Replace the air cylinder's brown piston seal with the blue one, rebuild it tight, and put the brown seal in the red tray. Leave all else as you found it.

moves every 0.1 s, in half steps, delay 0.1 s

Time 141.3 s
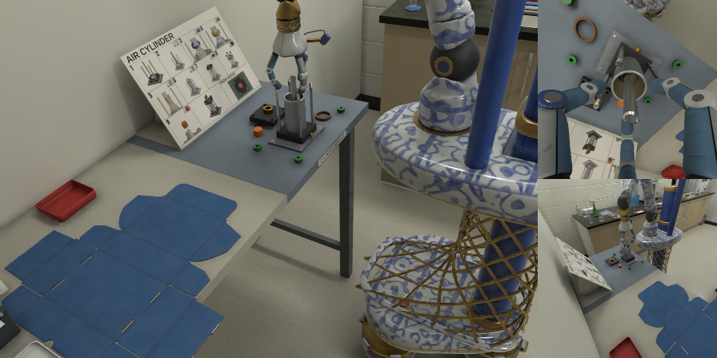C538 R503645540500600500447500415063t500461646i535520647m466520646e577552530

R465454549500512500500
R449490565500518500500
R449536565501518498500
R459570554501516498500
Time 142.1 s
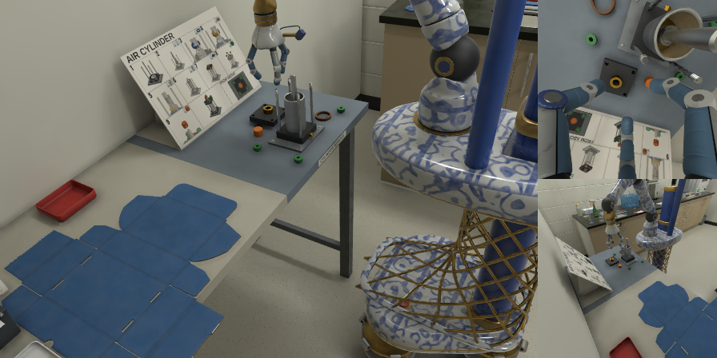C538 R488655560501600499432500427063t500461646i535520647m466520646e561563544

R478602531502510501500
R482598524502508501500
R490580515
R496556502
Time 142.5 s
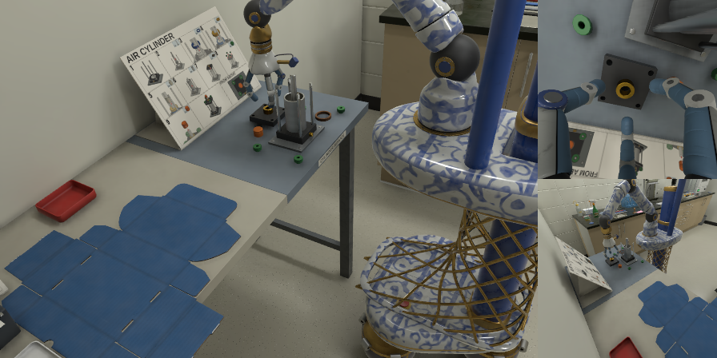C538 R483676566501600499427500432063t500461646i535520647m466520646e551573551

R500528500
R500510500
hold
hold
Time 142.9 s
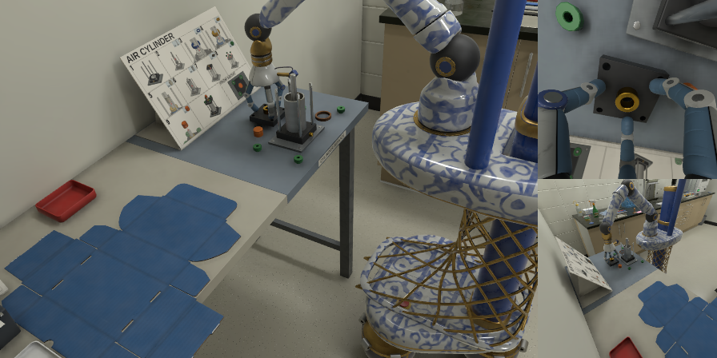C538 R482683567500600500427500432062t500461646i535519646m466519646e548576553

Rt500503500i497499500m502499500
Rt500504500i496498500m504498500
Rt500504500
Rt500504500i496498500
Rt500504500i496498500m503498500
